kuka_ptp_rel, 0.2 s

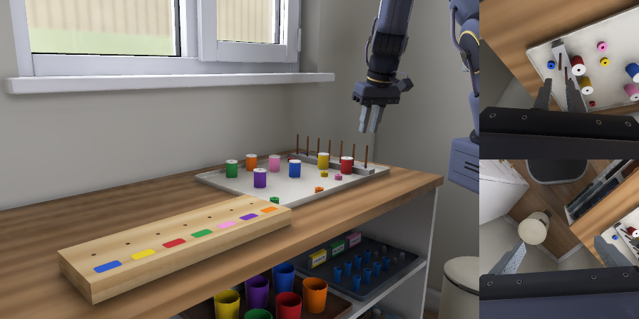R joints -45 27 -9 102 -13 64 43, 377 -10 292, 0 0 -100, 0 100 0, 110. L joints -8 33 -14 115 -40 22 42, 468 242 133, 25 5 -97, -20 98 0, 22. Torso joints 541. Base. Camera -527 665 289, 97 -8 -23, -8 -100 0

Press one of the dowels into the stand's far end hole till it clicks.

L: PTP_REL {A1 -0.10, A2 -0.09, A3 -0.01, A4 0.07, A5 0.01, A6 0.06, A7 0.05}
